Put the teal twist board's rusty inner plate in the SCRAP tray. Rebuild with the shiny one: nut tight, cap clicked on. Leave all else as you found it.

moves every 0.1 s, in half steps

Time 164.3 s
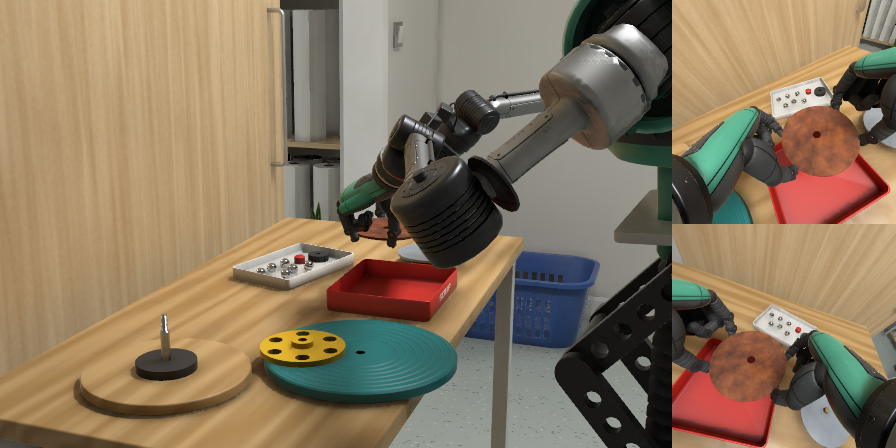C514 R523594628484594468412501547031t512515624i514579625m506544571r490540563l478539557e628543675 L512597603516593532589501454032t513485624i514421625m506456571r490460563l478460557e526558492

R510550441 L514550446
R506550468 L508550478
R502538488 L504538498
R500524494 L503524503500500500500
R498508496
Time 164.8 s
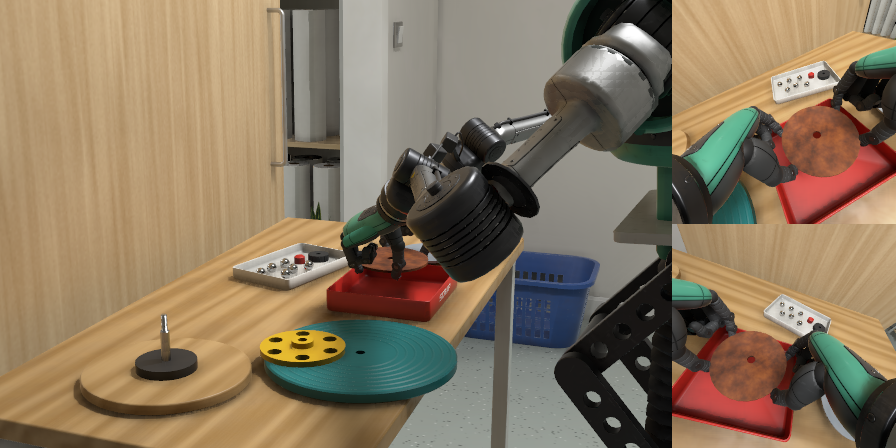C514 R524604623484594468412501547031t512515624i514579625m506544571r490540563l478539557e626549672 L513607598516593532589500454032t513485624i514421625m506456571r490460563l478460557e530559485

R500502494
L503496503
hold
L503498503
R504504493e499498502 L506504500
R506516490e500502500 L510516498
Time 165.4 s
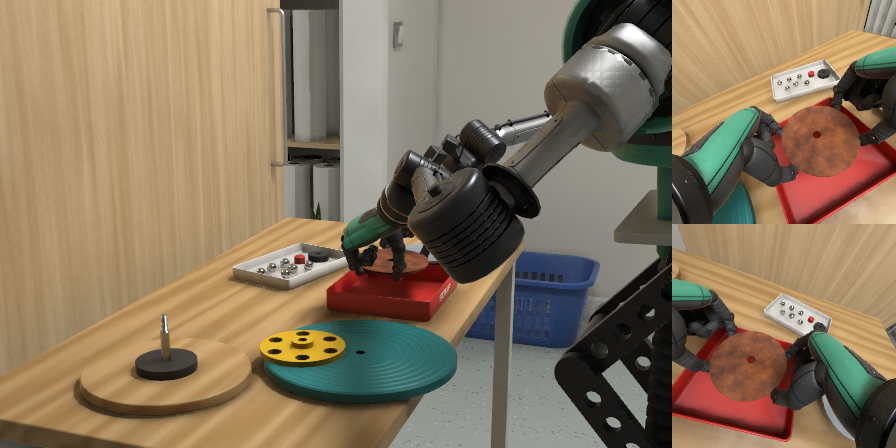C514 R525605623484593468412501547031t512515624i514579625m506544571r490540563l478539557e626549672 L514608598516593532589500454032t513485624i514421625m506456571r490460563l478460557e531560485

R506534490 L510534498
R504546493 L506544500
R500540494 L503540503
R498526496 L502526504e502504504
R498514496 L502512504
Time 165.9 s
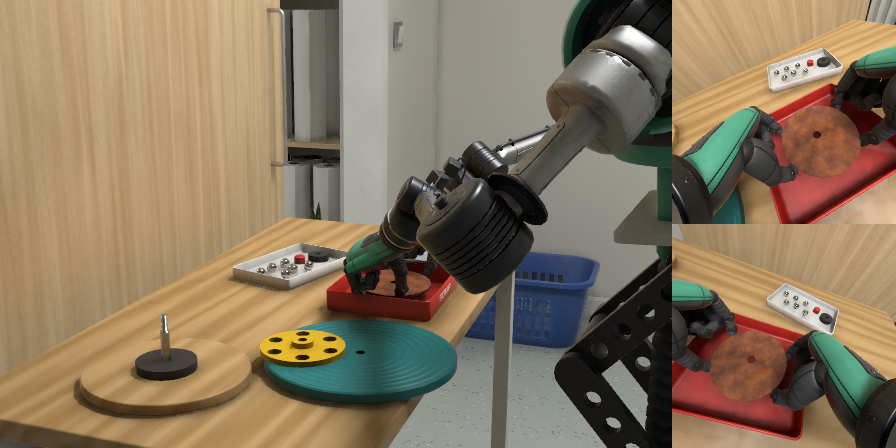C514 R526614622484594468412501547031t512515624i514579625m506544571r490540563l478539557e627553670 L514617597517593532589500454032t513485624i514421625m506456571r490460563l478460557e533562485

R500508494 L503506503
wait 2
R498498496
hold
Rm500500499r500501499l501501499 Lt503497500r500499499
R500496497t503501500i501499500m500499500r500501500l501500500 L501502498t503499500i501501500m500500501r500499500
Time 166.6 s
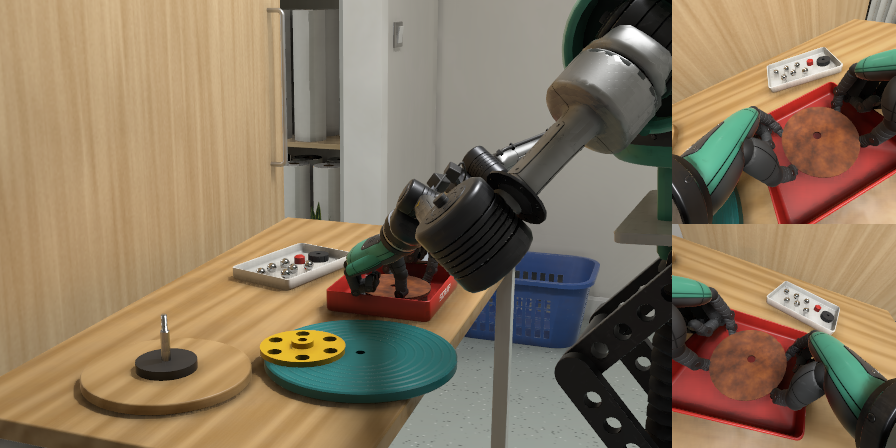C514 R526616622484594468412501547031t512515624i514579625m506544571r490541563l479540557e627553670 L514618597516594532589501454032t512485624i514421625m506456571r490460562l478460557e533562485

R500496500t503497500i501502500m500500502r500500502l500500502 L500502497t503503500i501497500m500500502r500500502l500500501
R502498501t503494500i501504500m500500504l500500502 L498502496t503505500i501495500m500500503l500500502
R502498504i501504500r500500502l500500502 L498502493t502505500i500495500m500500503r500500502
R502500507t500497500r500500502 L496504492t500503500r500500503
R502496507 L495502493i500499500
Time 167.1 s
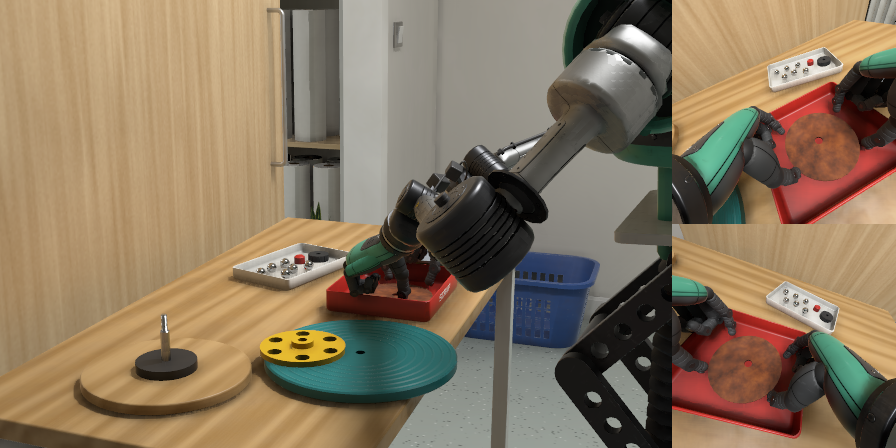C514 R526615623484593468411501546039t515510624i515584625m506543575r490540566l478539559e628553670 L514618596516593532589501454040t515491624i515416625m506456574r490460565l478460559e533562484

R502486504 L497490495r500500503l501501501
R500470503 L498472496r500499502
R498448499 L498448499r500499500
R498438499 L500438500r500500499
R500454500 L503454500
